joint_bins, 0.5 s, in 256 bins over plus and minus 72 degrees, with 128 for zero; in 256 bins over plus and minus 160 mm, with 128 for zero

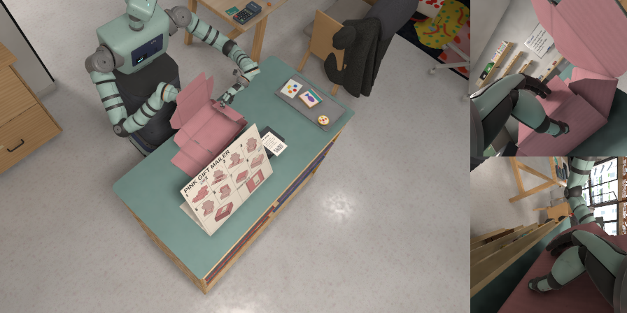R joints 59 29 -26 120 97 -104 -8, 473 -7 903, 44 12 -89, -25 97 0, 59, tips 13 4 105, 18 75 105, 3 75 105. L joints 54 42 -14 88 129 -84 -28, 576 119 910, 8 -52 -85, -12 84 -52, 60, tips 13 -3 105, 18 -75 105, 3 -76 105. Torso joints 153. Base. Camera 1256 -579 2239, -30 35 -89, 70 72 5

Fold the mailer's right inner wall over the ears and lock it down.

127 129 128 130 128 128 129 160 128 132 128 128 123 128 128 124 128 128 128 128 128 128 128 128 188 128 128 128 128 128 128 127 129 128 128 128 128 128
